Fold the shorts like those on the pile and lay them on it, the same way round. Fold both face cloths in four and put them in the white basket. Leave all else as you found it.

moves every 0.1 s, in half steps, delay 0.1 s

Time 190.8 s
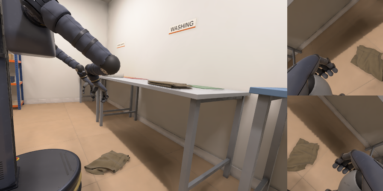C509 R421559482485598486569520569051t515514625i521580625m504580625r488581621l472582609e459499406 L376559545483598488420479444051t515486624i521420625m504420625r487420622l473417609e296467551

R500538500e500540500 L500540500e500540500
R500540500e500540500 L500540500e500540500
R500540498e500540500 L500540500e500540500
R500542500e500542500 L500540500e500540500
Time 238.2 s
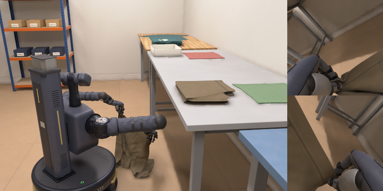C519 R507741692501599516547485587000t517538625i521549625m508550627r488546621l473588610e520658595 L450704735517598509415519451000t516461625i518447626m505450627r487453621l472451609e343669742

R468436491499510496500 L453486517501486502500
R468438491499510498500e495462504 L455488517501486502500e460486494
R468440493499510498500 L459488515501486502500e467486494
R468440493499510496500 L460490513501486502500e467490494
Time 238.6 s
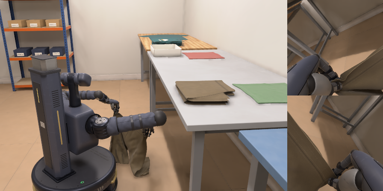C519 R500727690505599516553484583000t517538625i521549625m508550627r488546621l473588610e519651595 L440702738515598510420519442000t516461625i518447626m505450627r487453621l472451609e335667741

R469442495497510497500 L462492512500488500500
R469444495497510499500 L462492512500488500500
R472446496499510498500 L466492513501488502500
R472448496499510498500 L468492510499488503500
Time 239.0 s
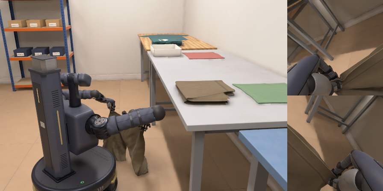C519 R494715689508599514559484579000t517538625i521549625m508550627r488546621l473588610e517644598 L432700741514598512426519435000t517461625i518446626m505451627r487453621l472451609e329666739

R474452498499508498500e487462517 L470494510499490503500i501520491
R474454498499508498500 L471494509501490502500
R477456499499506498500 L475494508501490502500
R477460501499506498500 L477494507501492502500
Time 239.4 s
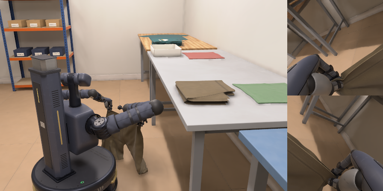C519 R488705688510599514563483575000t517538625i521549625m508550627r488546621l473588610e515637601 L426699742513598512431518430000t520460625i522446626m505452626r487453621l472451609e324665738

R479464500499506498500 L481496506501494502500
R483468499499506498500 L483498505500494500500
R489482499 L489498504500496500500
hold
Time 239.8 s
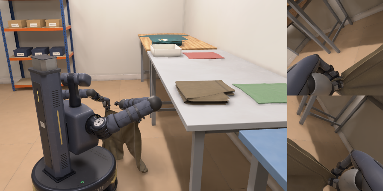C519 R484698688512598513566482573000t517538625i521549625m508550627r488546621l473588610e513632604 L423698743513598513434518427000t520460625i523446626m505453626r487453621l472451609e322665737

hold
R503500501
hold
hold
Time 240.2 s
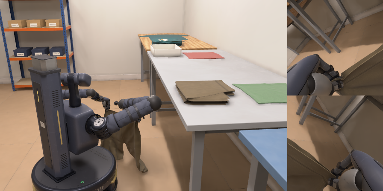C519 R484698688512598512566483573000t517538625i521549625m508550627r488546621l473588610e513632604 L423698743512598513434518427000t520460625i523446626m505453626r487453621l472451609e322665737

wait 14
R501496502 L501498502
R499494503 L502496499
R497494505 L504496499
R497496505 L504496499
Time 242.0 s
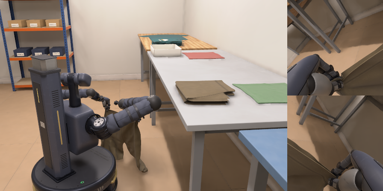C519 R484698688512598512566483573000t517538625i521549625m508550627r488546621l473588610e512632605 L423698743512598513434518427000t520460625i523446626m505453626r487453621l472451609e322664737

R499496503 L502496499
hold
hold
hold
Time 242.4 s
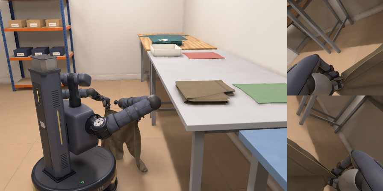C519 R483697689512598512566483573000t517538625i521549625m508550627r488546621l473588610e512632605 L424697743512598513434518427000t520460625i523446626m505453626r487453621l472451609e323664737

hold
B500500503
B500500511
B500500522
B500500533
R499500503 B500500543
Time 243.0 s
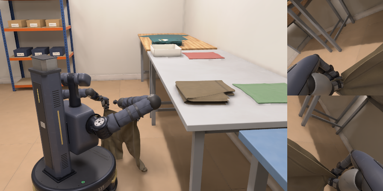C519 R480697693511598513563483576000t517538625i521549625m508550627r488546621l473588610e512632612 L418697744511598513437518424000t520460625i523446626m505453626r487453621l472451609e315664733

L498498501500498500500 B500500552
B500500559
L497498499 B500500566
R500498500 B500500572
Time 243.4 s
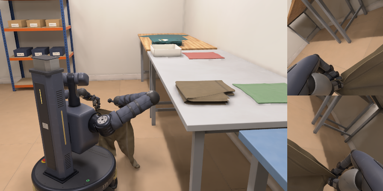C519 R465697707509598515550483585000t517539625i521549625m508550627r488546621l473588610e510632635 L395697748509598515451518415000t520460625i523446626m505453626r487453621l472451609e295664719

B500500576
B500500578
B500500579
B500500579
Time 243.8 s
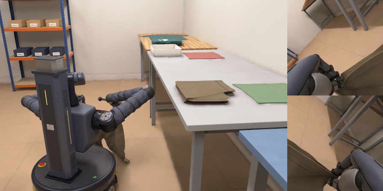C519 R441697723506599516529483594000t517539625i521549625m508550627r488546621l473588610e501632663 L363697747505598517472518406000t520460625i523446626m505452626r487453621l472451609e272664695

B500500577
B500500574
B500500569
B500500562
